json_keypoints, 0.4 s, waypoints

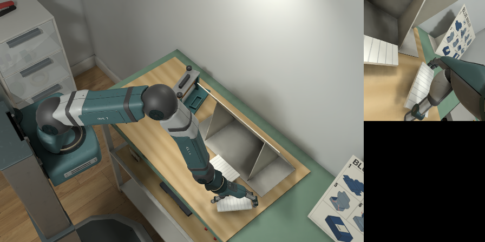R 482 -371 47, -4 -6 -100, 80 -60 0, 96, tips 15 -28 114, 21 121 115, 4 121 116. Base. Camera -62 -895 1467, 33 52 -78, 83 -56 -2
{"arm": {"points": [486.2, -364.1, 166.2, 435.3, -336.2, 46.3, 527.7, -406.3, 46.8], "thumb": [15.3, -27.6, 113.9], "index": [21.0, 120.9, 114.7], "middle": [3.8, 121.3, 115.7]}, "base": [0.0, 0.0, 0.000]}

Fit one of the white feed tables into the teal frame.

{"arm": {"points": [485.4, -362.6, 166.6, 424.5, -352.3, 48.5, 525.1, -410.1, 48.6], "thumb": [15.2, -26.8, 113.8], "index": [20.9, 121.0, 114.6], "middle": [3.8, 121.7, 115.8]}, "base": [0.3, 0.0, 0.000]}
